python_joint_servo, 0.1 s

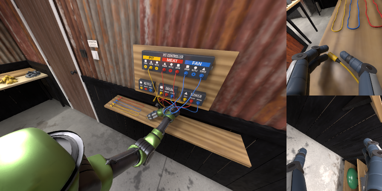R joints 6 -40 132 18 -63 27, 383 -245 737, 85 -24 -47, 23 -63 74, 126, tips 0 -75 146, 12 74 147, -12 74 147. L joints -13 39 65 -51 -88 166, 671 273 880, -31 80 -51, 93 15 -32, 25, tips 0 22 145, 12 -21 146, -12 -20 146. Torso joints 491. Base. Head 27 34. Camera 111 40 1515, 73 38 -57, 46 -89 0
right.servo_j([0.108, -0.706, 2.305, 0.310, -1.098, 0.475])
right.gripper.move(0.126)
right.move_thumb(0.000, -0.075, 0.146)
right.move_index(0.012, 0.074, 0.147)
right.move_middle(-0.012, 0.074, 0.147)
left.servo_j([-0.229, 0.687, 1.143, -0.892, -1.535, 2.893])
left.gripper.move(0.025)
left.move_thumb(0.000, 0.022, 0.145)
left.move_index(0.012, -0.021, 0.146)
left.move_middle(-0.012, -0.020, 0.146)
torso.move(0.491)
base.move(0.000, 0.000, 0.000)
head.move(0.478, 0.600)

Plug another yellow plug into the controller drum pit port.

left.gripper.move(0.026)
left.move_middle(-0.012, -0.019, 0.147)
